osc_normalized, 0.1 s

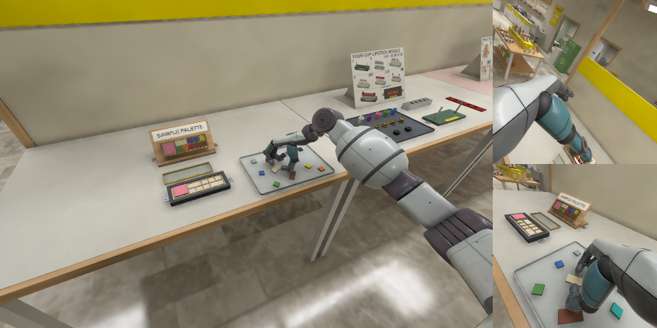R 742 -385 16, -15 29 -94, 89 46 0, 16, tips 24 32 133, 26 82 135, 9 54 93. L 621 100 580, 76 -48 -44, -53 -85 0, 119, tips 21 14 152, 30 -130 154, 6 -130 154. Head -23 40. Camera 210 -33 564, 70 -30 -65, -39 -92 0

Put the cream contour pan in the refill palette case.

[0.003, 0.009, -0.014, 0.000, 0.000, 0.000, 0.82, 0.000, 0.007, 0.000, 0.003, -0.010, 0.000, 0.000, 0.000, 0.000, 0.000, 0.000, 0.000, 0.000, 0.000, 0.000, -1.00, 0.000, 0.000, 0.000, 0.000, 0.000, 0.000, 0.000, 0.000, 0.000, 0.000, 0.000]
